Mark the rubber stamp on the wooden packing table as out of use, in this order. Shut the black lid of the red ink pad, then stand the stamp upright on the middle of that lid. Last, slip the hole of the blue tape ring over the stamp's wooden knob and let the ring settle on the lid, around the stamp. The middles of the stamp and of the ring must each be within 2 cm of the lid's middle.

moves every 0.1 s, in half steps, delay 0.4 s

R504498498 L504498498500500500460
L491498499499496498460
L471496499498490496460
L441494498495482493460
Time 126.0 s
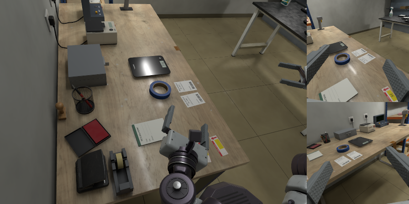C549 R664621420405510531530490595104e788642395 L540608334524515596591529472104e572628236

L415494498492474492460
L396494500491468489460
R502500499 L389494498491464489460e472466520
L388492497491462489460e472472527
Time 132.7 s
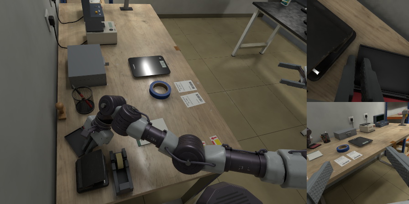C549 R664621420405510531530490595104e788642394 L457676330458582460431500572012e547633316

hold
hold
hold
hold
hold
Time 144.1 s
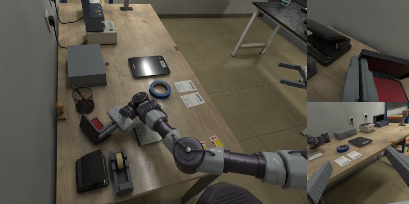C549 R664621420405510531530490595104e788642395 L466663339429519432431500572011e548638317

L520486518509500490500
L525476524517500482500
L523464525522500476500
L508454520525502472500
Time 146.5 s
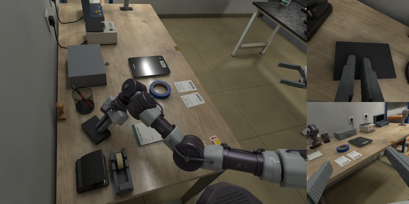C549 R664621421405510531530490595104e788642395 L465670352443574465448500585012e550641321

L504504498
hold
hold
L504486500
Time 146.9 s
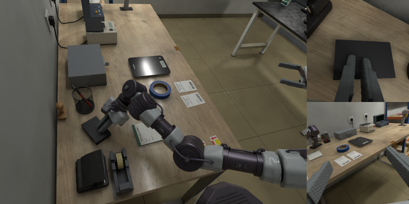C549 R664621420405510531530490595104e788642395 L465671353443574465448499585012e550641321

L504464500498500501500
L503444503497498514500
L503436503494496526500
L504446505490496534500
L500456506489496537540
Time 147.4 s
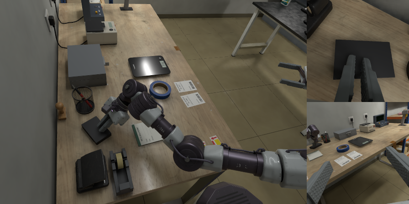C549 R664621421405510531530490595104e788642395 L465669353443574465448500585012e550640322

L500466506490496539540
L498466505490494539540
L500470506490496539540
L500468506488498540540
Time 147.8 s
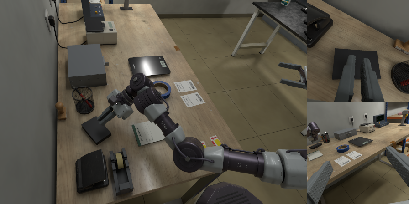C549 R664621420405510531530490595104e788642395 L465659354431561460446494584012e549640320

L501466508488502540540
L499462513487506536540
L499458518485514532540
L496454521484522528540
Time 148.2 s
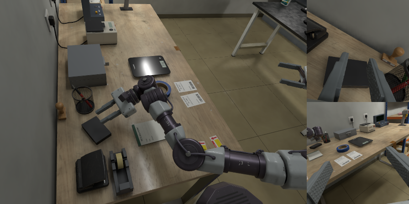C549 R664621420405510531530490595104e788642395 L465652356418533454447484583043e547634316

L494456522481528523534
L494458522482530514500
L493460525481534506500
L493464525481536501500
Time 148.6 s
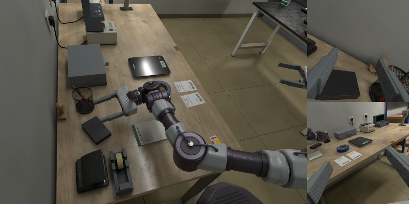C549 R664621421405510531530490595104e788642395 L464645359410511458456481588075e546629316

L493468525483536496500
L493470525484536494500
L494472526485536489500e499470451
L494474526488536486500e501482450
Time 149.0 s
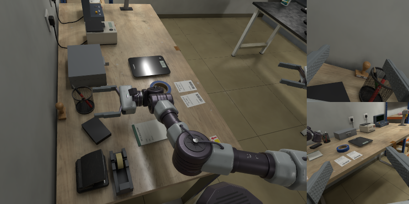C549 R664621420405510531530490595104e788642395 L462636365402498482482492598104e543615308

L494476526491534482500e501494456
L493478529492534480500
L493480529492532475500
L494484526494528474500
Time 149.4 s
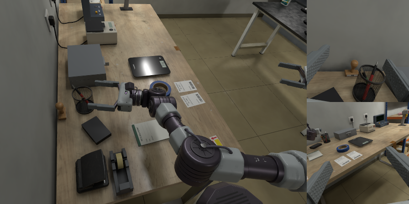C549 R664621420405510531530490595104e788642394 L460631371400504507507502600104e543608298

L497486525495526472500
L498490522497522471500
L500492515499516477500
L502492510500510485500
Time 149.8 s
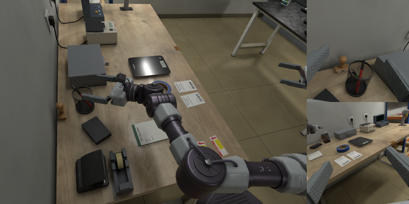C549 R664621420405510531530490595104e788642394 L458628376405519526527505596104e543608293

hold
L503496501499502498500
hold
L504496498500500500500
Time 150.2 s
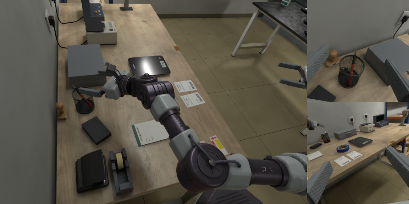C549 R664621421405510531530490595104e788642394 L457627381415536538541500591104e543604294

L503496497
R504502498 L503500497
R503512497e496516502 L501510497e500510506
R501526497e497532503 L502526499e500524506
R502542499e496544502 L502540499e500538504
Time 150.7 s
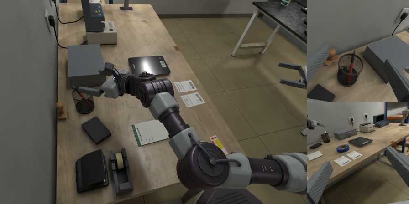C549 R664621420405510531530490595104e788642394 L457626381416537539542500591104e543604294

R503550501e500552496 L504550500e499544503
R504550498e500550496 L504548498e499544503
R503542497e499546498 L503540497e500542504
R504538498e499540503 L503534497e500538504
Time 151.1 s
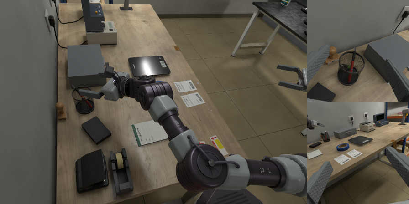C549 R664625420405510531530490595104e788645394 L457631381416537539542500591104e543606294

R502542499e497544503 L503540497e500542504
R502544499e496548502 L502542499e500544504
R502540499e496544502 L502538499e500542504
R504538498e498540501 L502536499e500538504
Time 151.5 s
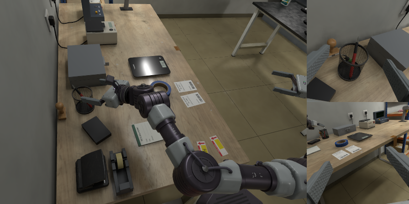C549 R664635420405510531530490595104e788654394 L457640381416537539542500591104e543615294

R504540498e498542501 L504538498e500540504
R503540497e498542501 L504538498e500540504
R502534499e497538503 L504532498e500538504
R502524499e497530508 L502522499e500534506
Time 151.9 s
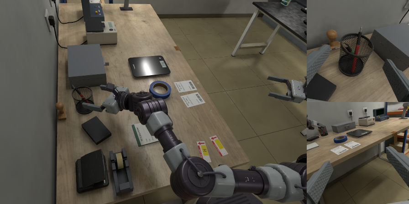C549 R664645420405510531530490595104e788665394 L457650381416537539542500591104e543626294

hold
hold
L504494498
hold
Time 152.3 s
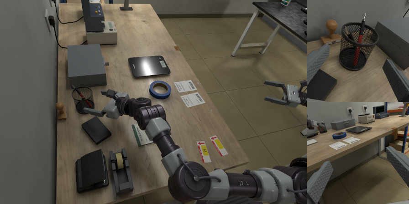C549 R664652420405510531530490595104e788671394 L457657381416537539542500591104e543632294

hold
L500500500
L489504505
L476510510
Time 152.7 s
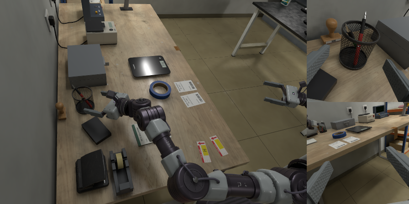C549 R664652420405510531530490595104e788673395 L457657381416537539542500591104e543635295

L457520518
L446524522
L449522523500500500500
L458516519
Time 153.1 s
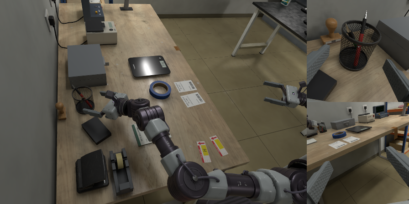C549 R664652420405510531530490595104e788673394 L455659382416537539542500591104e543634297

L469512513
L478508509
L487502505
hold
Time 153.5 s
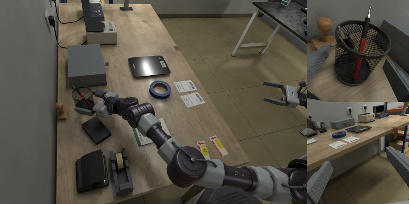C549 R664653421405510531530490595104e788673394 L445663386416538539542500591104e543634306

hold
L503496497500500500470
hold
L504498498
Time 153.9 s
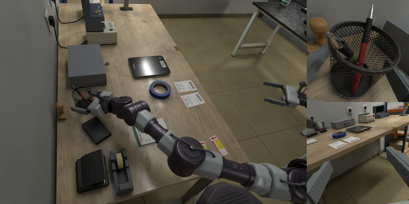C549 R664653420405510531530490595104e788673394 L440665388416538539542500591104e544634314

hold
hold
hold
hold
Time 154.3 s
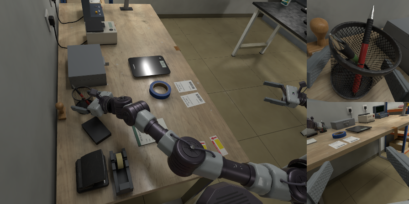C549 R664653420405510531530490595104e788673394 L440665388416538539542500591091e544634314

hold
L506490510
L511486521
L515486535
L515492537
L515500531
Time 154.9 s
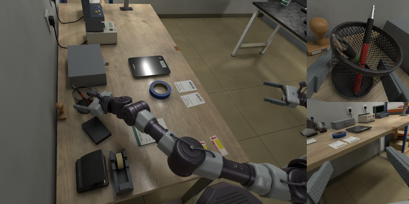C549 R664653420405510531530490595104e788673394 L440665388416538539542500591078e544634315

L510506520
hold
L504498500
hold
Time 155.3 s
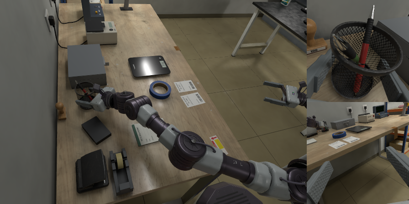C549 R664653421405510531530490595104e788673394 L443664395416538539542500591078e546634321

hold
hold
L504498498
L504498498500500500524
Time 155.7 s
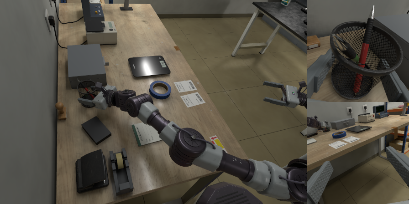C549 R664653420405510531530490595104e788673394 L443665397416538539542500591078e546634322

hold
hold
hold
hold
hold
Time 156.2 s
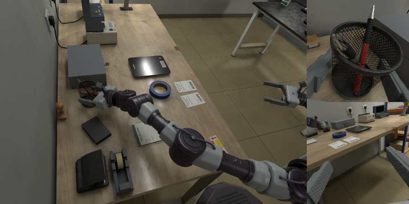C549 R664653420405510531530490595104e788673394 L443665397416538539542500591078e546634322

L506496498
L518490491
L536482483
L561470470
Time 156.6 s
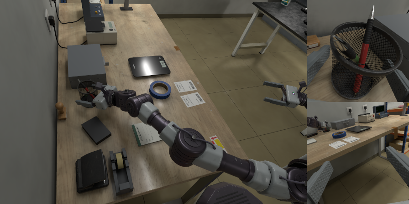C549 R664653420405510531530490595104e788673394 L443665397416538539542500591102e546634322

L580460458501500502460
L572456440502498506460
L548460424504498509460
L502470410506496515460
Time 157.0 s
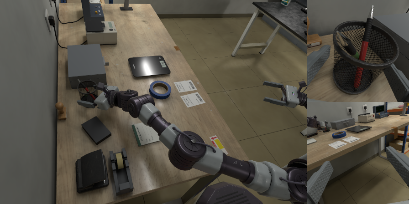C549 R664653421405510531530490595104e788673394 L446664396416538539542500591102e545633317

L462480403508494520460
L431488416509494522466
L416492439509494522500
L410494477508494520500
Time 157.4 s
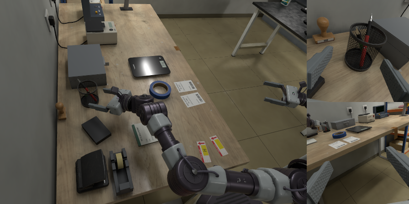C549 R664653420405510531530490595104e788673394 L460656385414534538541500591087e543635296

L415498505507496517500
L434498519505498513500e495484576
L454498515
L477492507502498506500
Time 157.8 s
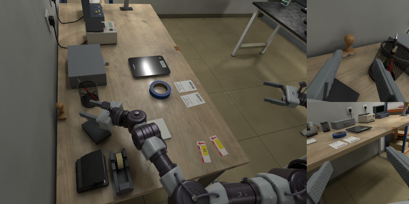C549 R664652420405510531530490595104e788673395 L448654368409520536537500593052e544641285

hold
L501496497
hold
hold
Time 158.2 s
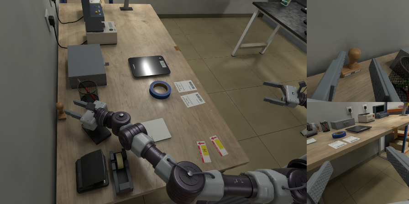C549 R664653421405510531530490595104e788673395 L433654371407511535535500594045e543639297

L488504503
L473510507
L466514512
L468512511
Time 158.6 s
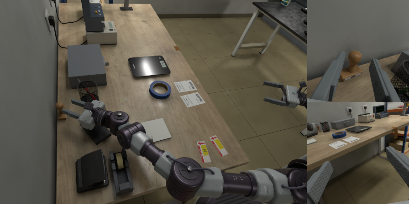C549 R664653420405510531530490595104e788673394 L432654371407510535535500594045e543639299

L473508509
L481504506500498500500
L488500503
L494498502
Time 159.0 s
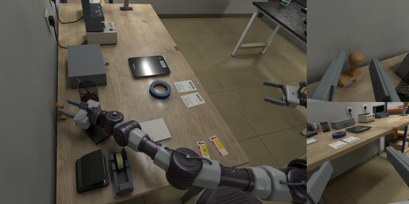C549 R664653421405510531530490595104e788673394 L426657373407510535535500594045e543640307

L500498500
L504498498
hold
hold
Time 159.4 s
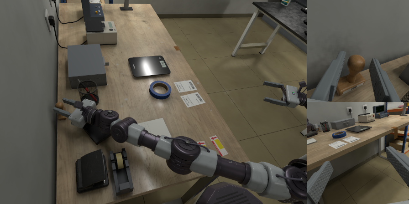C549 R664653420405510531530490595104e788673394 L421658374406510534534500594045e545643320

L506496498500500500460
L506496498500500500460
L506496498500500500460
L504496498500500500461
hold
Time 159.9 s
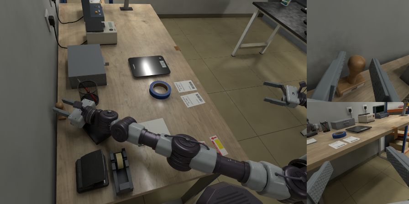C549 R664653420405510531530490595104e788673394 L421658374406510534534500594045e546645323

hold
hold
hold
hold
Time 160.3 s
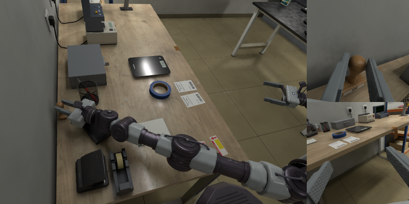C549 R664653420405510531530490595104e788673394 L421658374406510534534500594031e546645324

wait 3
L507496497
hold
L507496495
hold
hold
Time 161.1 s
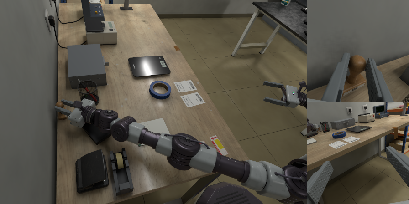C549 R664653420405510531530490595104e788673394 L421659374406510534534500594030e546645324

hold
L509486496
L518478492
L528472489
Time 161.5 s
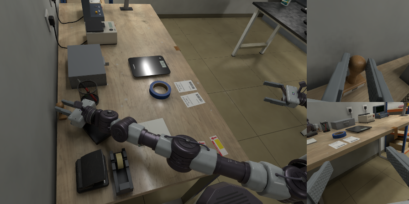C549 R664653420405510531530490595104e788673394 L421658374406510534534500594030e545644322

L534470484500498500500
L547466478500496500500
L564464471500496500500
L575466467500494500500
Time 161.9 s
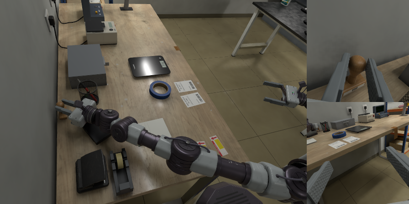C549 R664653421405510531530490595104e788673394 L422657374406510534534500594030e544642317

L577472466501494502500
L579480467501494502500
L581486465500492500500
L578490463500492500500
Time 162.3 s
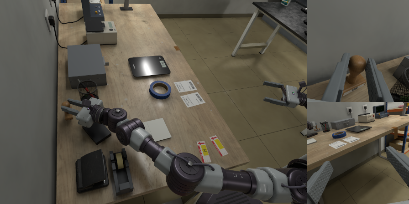C549 R664653421405510531530490595104e788673394 L432651370406510531531500595030e543638299

L574494465500494500500
L558498474500494500500
L542498481
L520498492
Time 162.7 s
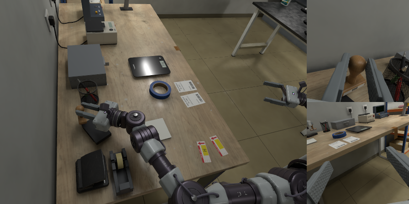C549 R664653420405510531530490595104e788673394 L448647363404510527527500596030e544642282

hold
L502498499
hold
hold
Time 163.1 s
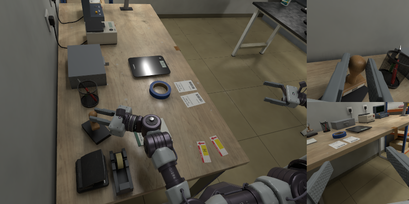C549 R664653420405510531530490595104e788673395 L460647357403510523523500597030e547647274

hold
hold
L500498500
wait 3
L503510497
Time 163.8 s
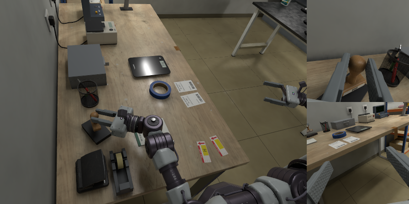C549 R664653420405510531530490595104e788673395 L460647357403510523523500597030e547647274

L503522497
L502524495
L503520497e500510496
L504514498
L504510498
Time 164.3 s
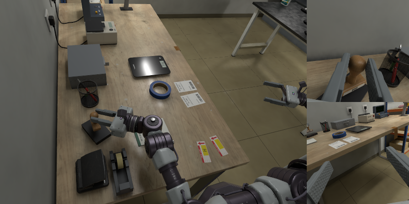C549 R664653420405510531530490595104e788673395 L460648357403510523523500597030e547647274

hold
L504500498
hold
hold
